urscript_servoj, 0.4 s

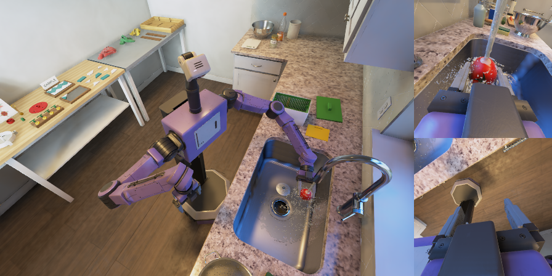R joints 158 90 55 131 -5 -150 108, 324 -335 1159, 0 0 -100, 0 -100 0, 94. L joints 74 39 80 61 19 -46 -99, 684 126 952, 42 -88 -23, -90 -44 0, 56. Torso joints 791. Base. Camera 639 -480 1945, -48 43 -76, 73 68 -7
servoj([2.7494, 1.5627, 0.9596, 2.2937, -0.0904, -2.6139, 1.8885]) # right
rq_move(0) # right
servoj([1.2950, 0.6730, 1.3881, 1.0613, 0.3326, -0.8077, -1.7334]) # left
rq_move(102) # left
set_torso([0.791])
set_base([0.000, 0.000, 0.0000])

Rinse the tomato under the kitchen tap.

servoj([2.7499, 1.5637, 0.9599, 2.2946, -0.0888, -2.6156, 1.8903]) # right
servoj([1.2940, 0.6475, 1.3895, 1.0436, 0.3328, -0.7983, -1.7350]) # left
rq_move(116) # left
set_base([0.000, 0.000, -0.0001])
